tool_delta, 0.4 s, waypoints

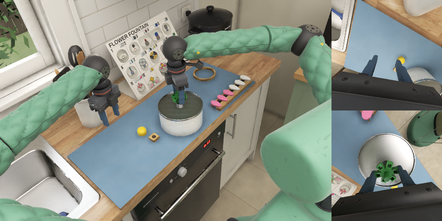R -11 650 803, 0 100 0, 29 0 -96, 58. L -263 640 697, 0 100 -1, 51 0 86, 50. Camera 799, -6 67 74, 100 10 0

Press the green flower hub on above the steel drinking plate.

R500500502501500500513 L500500500
